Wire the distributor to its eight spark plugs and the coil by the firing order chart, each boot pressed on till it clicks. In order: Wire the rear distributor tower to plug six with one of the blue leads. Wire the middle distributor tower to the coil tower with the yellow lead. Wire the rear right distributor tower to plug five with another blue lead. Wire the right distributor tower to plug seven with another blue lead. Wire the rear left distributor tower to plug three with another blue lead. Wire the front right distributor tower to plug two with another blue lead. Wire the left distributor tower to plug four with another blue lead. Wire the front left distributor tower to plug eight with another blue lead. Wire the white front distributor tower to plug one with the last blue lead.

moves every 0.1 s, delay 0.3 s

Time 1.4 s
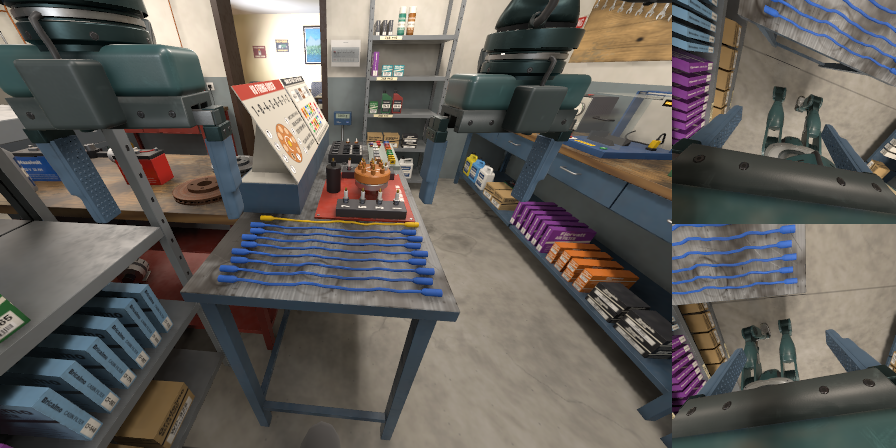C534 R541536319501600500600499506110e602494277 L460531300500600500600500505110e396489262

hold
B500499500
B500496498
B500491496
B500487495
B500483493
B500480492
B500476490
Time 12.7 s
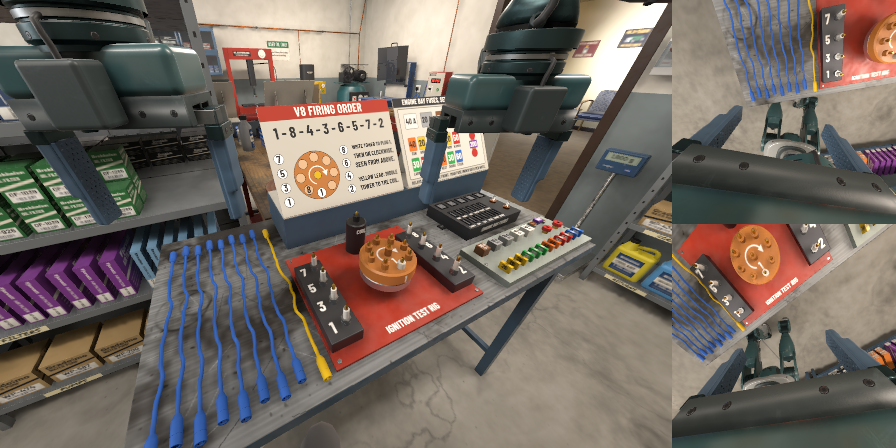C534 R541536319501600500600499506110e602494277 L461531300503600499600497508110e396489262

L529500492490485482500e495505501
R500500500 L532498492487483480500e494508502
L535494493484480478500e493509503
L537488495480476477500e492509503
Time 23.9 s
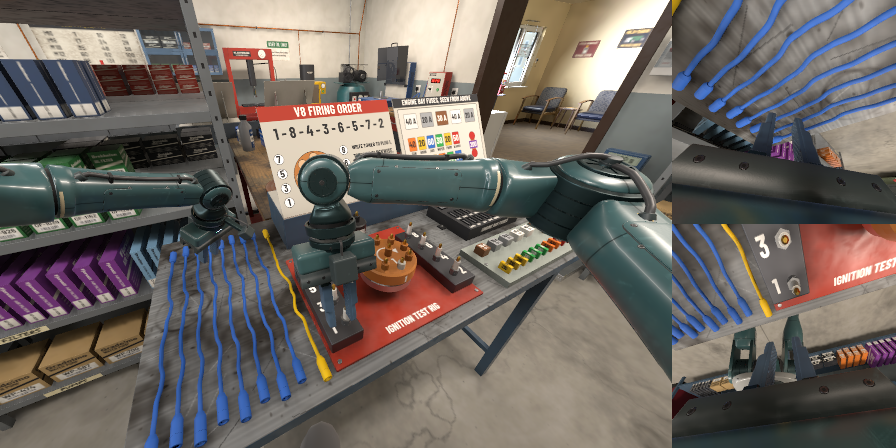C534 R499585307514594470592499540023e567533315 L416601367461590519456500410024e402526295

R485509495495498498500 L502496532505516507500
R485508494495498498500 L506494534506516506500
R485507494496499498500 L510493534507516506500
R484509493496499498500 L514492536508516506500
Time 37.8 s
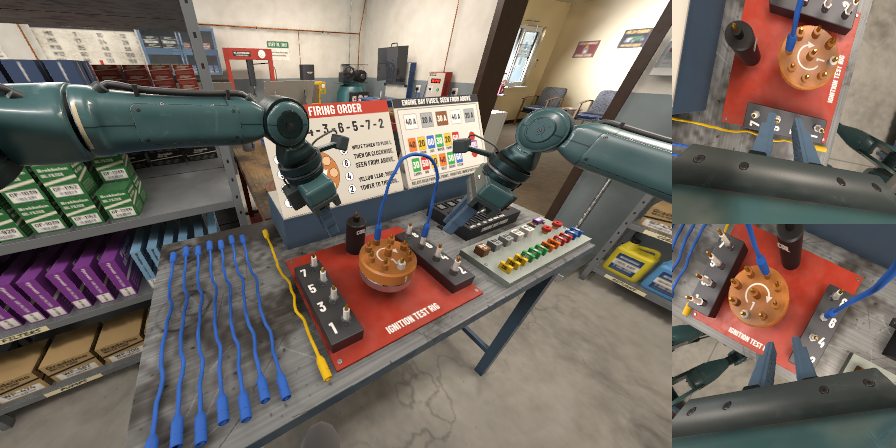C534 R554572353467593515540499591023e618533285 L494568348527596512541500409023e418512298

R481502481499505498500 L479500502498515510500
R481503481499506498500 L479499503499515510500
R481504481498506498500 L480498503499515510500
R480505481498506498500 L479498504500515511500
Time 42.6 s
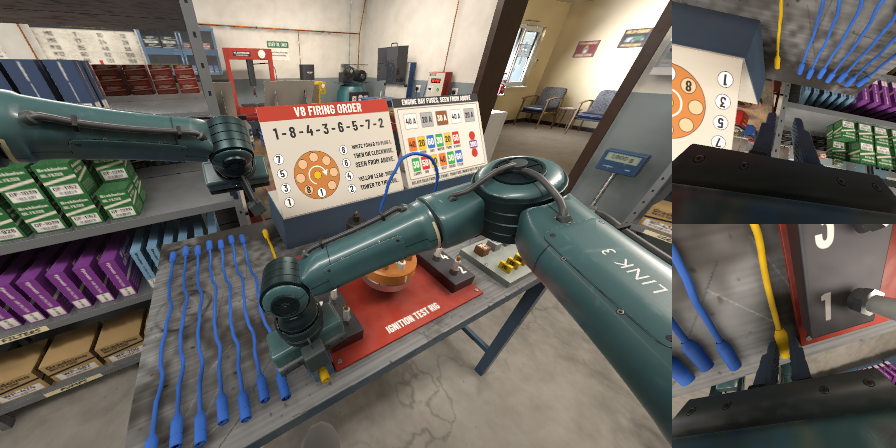C534 R492615303521598497587483546015e551534315 L444562377472570565408500461023e405508290

R500500500
R500500500499500500500
R500500500494500499500
R499500500489500498500
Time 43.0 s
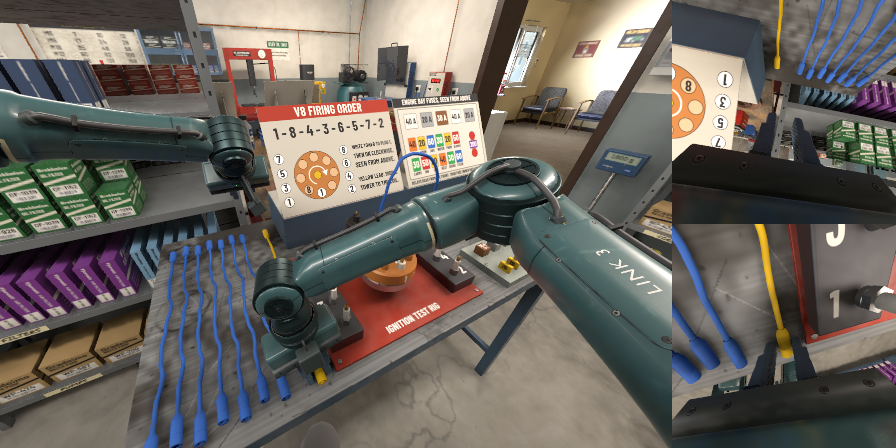C534 R491615302521598497587483546023e550534315 L444563377472570565408500461023e405508290

R499500500486500498500
R499500500485501499500e501512501
R500500500485502499500
R500500501486501499500
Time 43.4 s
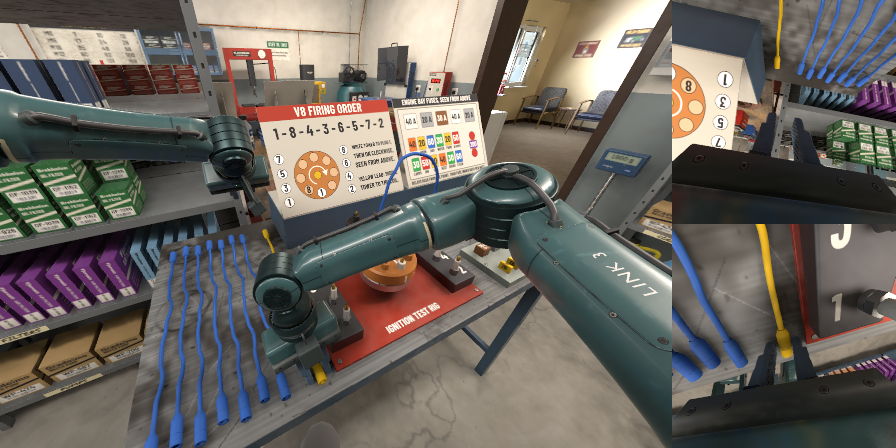C534 R491615302523596486587486548023e550538316 L444563377472570565408500461023e405508290

R500500501486501500500
R499500500487502500500
R500502500492502500500
R500504500
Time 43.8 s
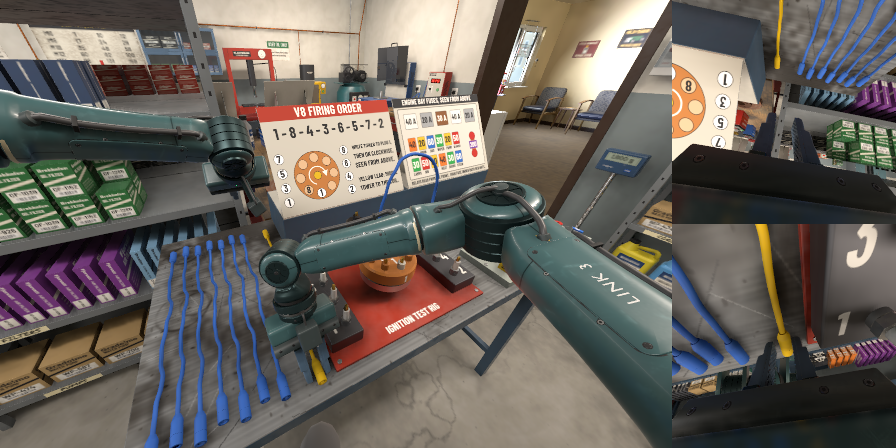C534 R491615302524590464588496548023e550544316 L444563377472570565408500461023e405508290

hold
hold
R500502500500500500477
hold
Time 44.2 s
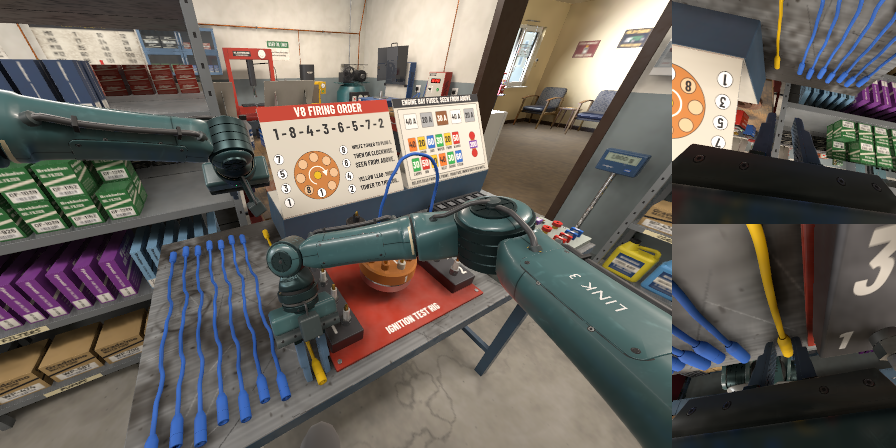C534 R491615302523586454589501546023e550547316 L444563377472570565408500461023e405508290

L500500500
hold
hold
hold
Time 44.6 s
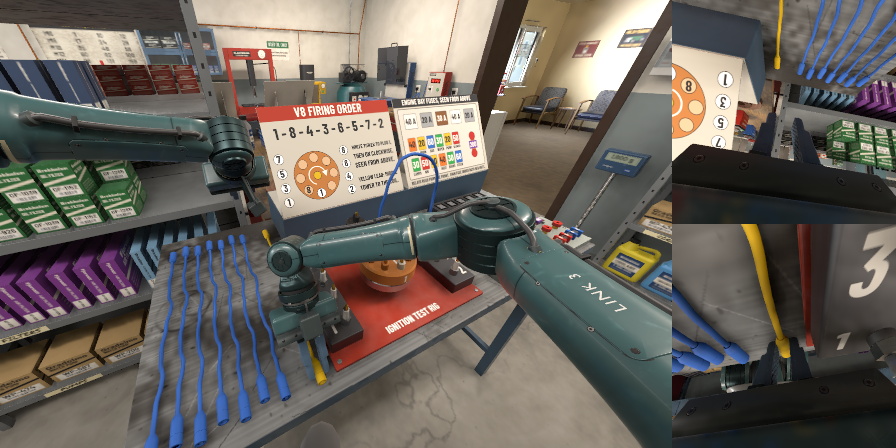C534 R491615302524586454589500546015e550547316 L444563377472570565408500461023e405509290

R501495495 L501508501
R503490489 L503517502
R508491482e510490501 L506528503500499500500
R512496476 L508536504
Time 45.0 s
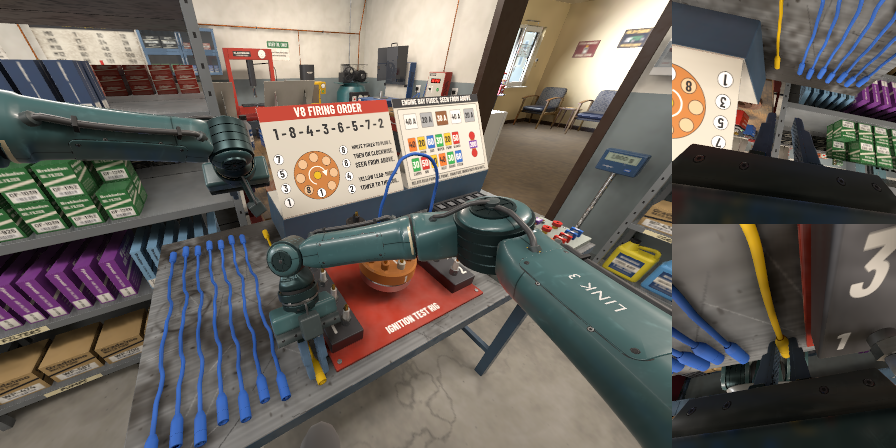C534 R491615302524586454589500546014e550547316 L444563377472570566408500461023e405508290

R514499473 L509540504
R514500473 L509539504e512516513
R514500473500500499500 L509540504500499500500e514517513
R513499473 L509540504e514520513
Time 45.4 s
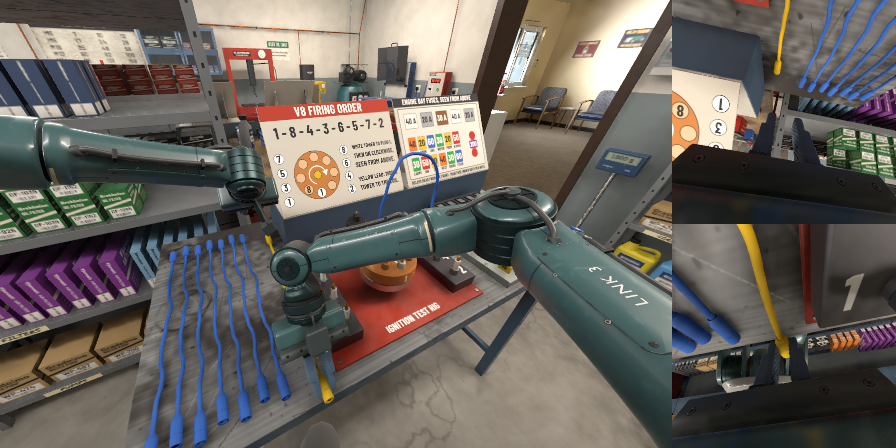C534 R495612293523586455589501546014e554543316 L447576378472570565408500460023e408513294

R513499473 L508541504
R513499475 L508536504
R508500485 L505521502500500500500e504518506
R502500495 L501507501
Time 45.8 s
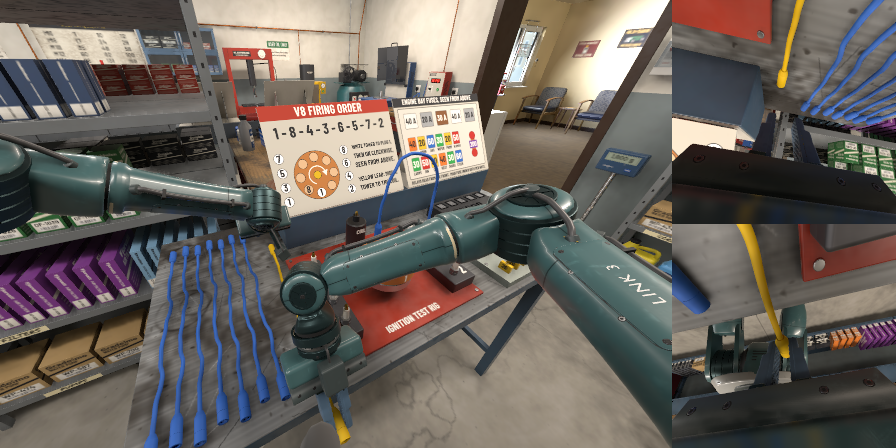C534 R502612279524586455589500546014e561542316 L451597380471570565409500459023e415524302

hold
L500500500
R500500500 L501502499
L501513499500503500500
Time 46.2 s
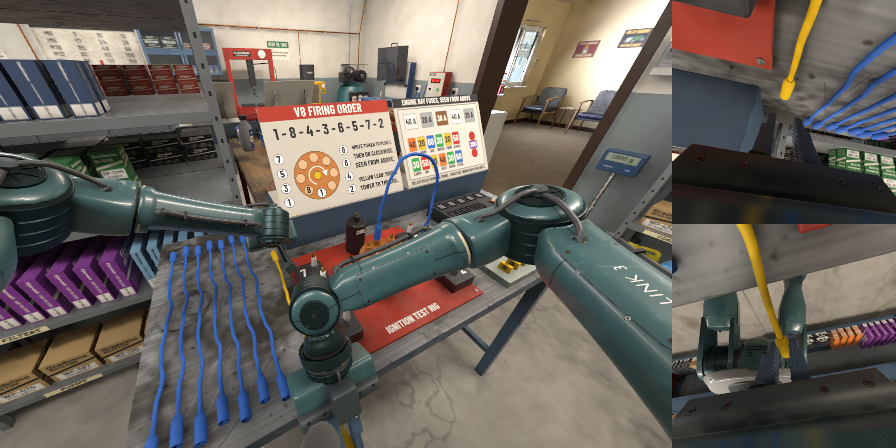C534 R504612276524586455589500546014e562543316 L453602381471570565409500459023e416529303

L501525498500505500500
L500525499e498518502
L500519500e497519501
L500512500e497514500
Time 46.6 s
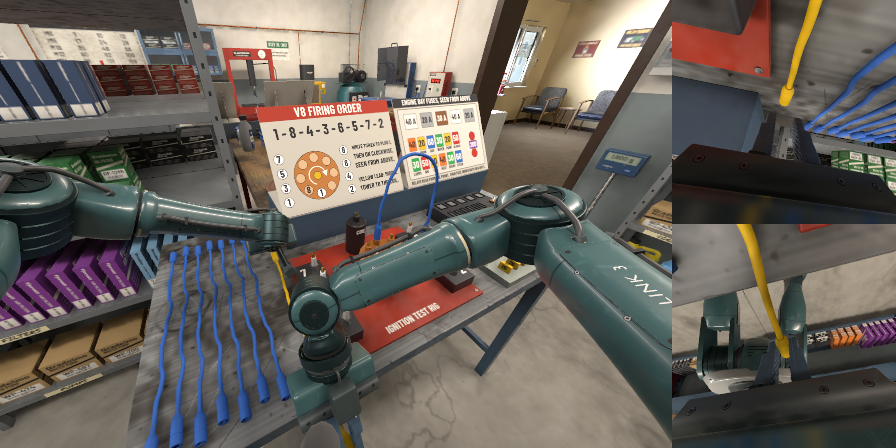C534 R504612276524586455589500546014e562543316 L453608381474570566407500463023e416532304

L498510499
L499504501
L500502500
hold
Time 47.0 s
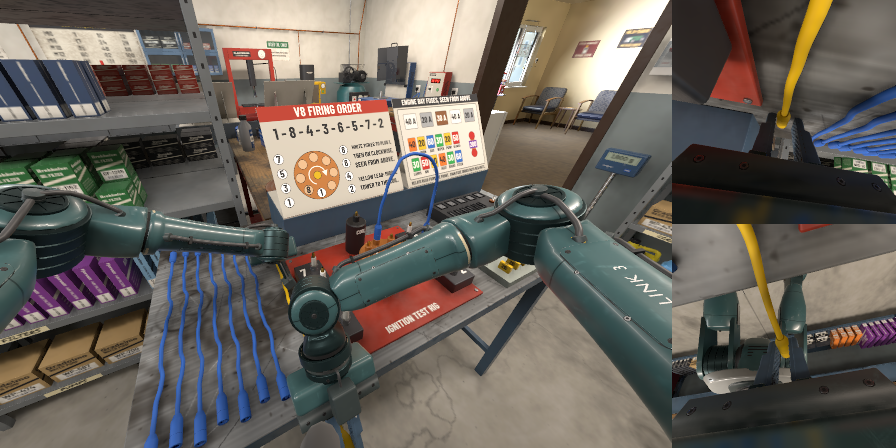C534 R504612276524586455589500546014e562543316 L453614381474571566407500463023e415538304

L500502500499500500477
hold
hold
hold
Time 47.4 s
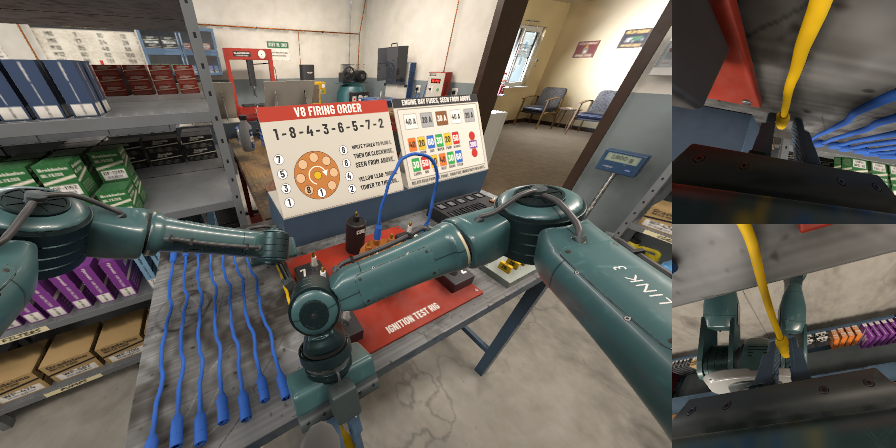C534 R504612276524586455589500546014e562543316 L452614381473570566407500463019e415539304

hold
hold
R500489500 L501491501
R501478501 L500480500499500499500
R503473506502501501500 L493472495496497498500
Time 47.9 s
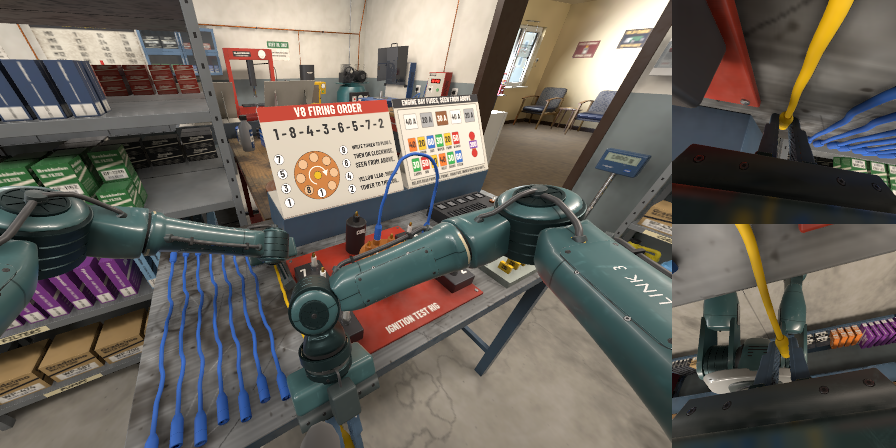C534 R504612276524586455589500546014e562543316 L452614381473571566407500463014e415539304

R505473511505503502500 L487472490491494496500
R507478516506504503500 L484476488488492494500
R508485517507504503500e519481494 L482484486486491494500
R508489518508505504500e519484493 L483488487486490493500
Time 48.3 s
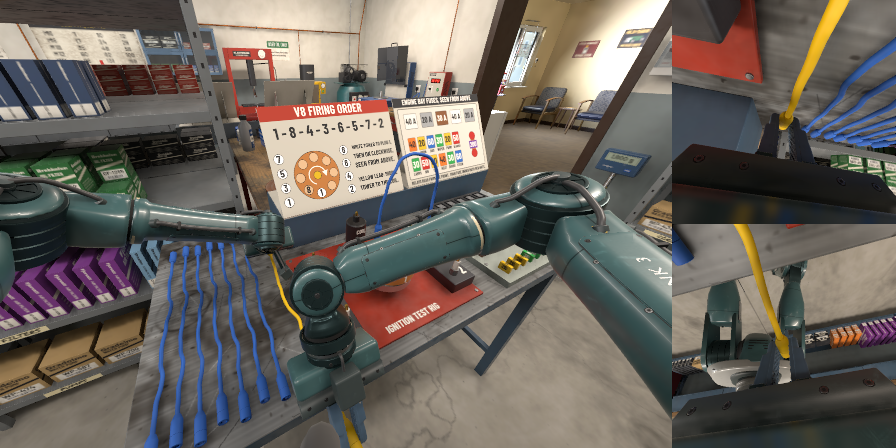C534 R505603278522587457589500545014e565538316 L451605379473574562408500460014e413534303

R507490517508505504500 L485489488487490492500
R507491516509504503500 L487491488487489492500
R507492515509504503500 L490492490488489492500
R506491514509505503500 L493491492489488491500
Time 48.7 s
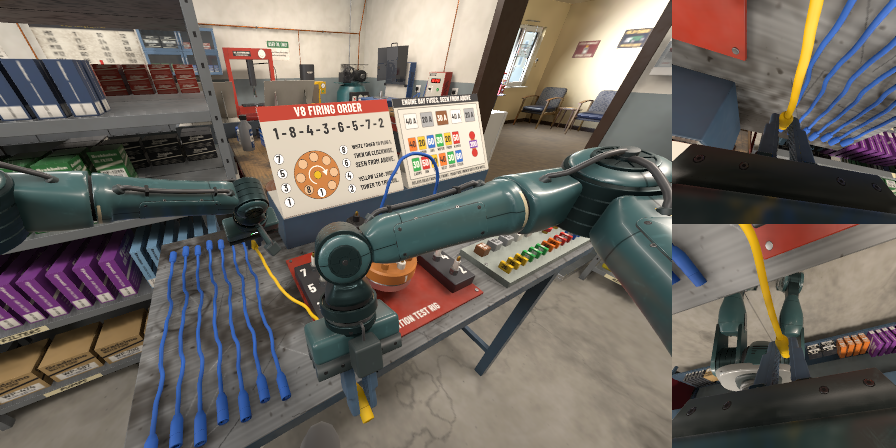C534 R509595286513593466593501538014e576529312 L442597373476589539416501446014e406529298

R505490513509505503500 L496491493489487491500
R504490511510504503500 L500491495490487491500
R504490510510504503500 L504491498492487491500e507500504
R504489509510504502500 L508491500493486491500e510499505
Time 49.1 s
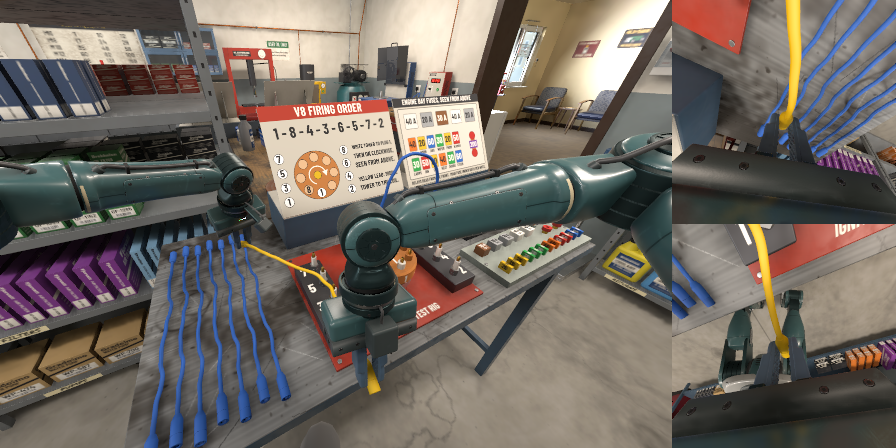C534 R511592292507597478595500532014e581526310 L439594369482596521426501433014e404529298

R503489507510504502500 L512491501493486491500e513500507
R502489506510504502500 L516492503494486492500
R502489506510504502500 L519492505495485492500
R502490506510504502500 L523491506495485491500
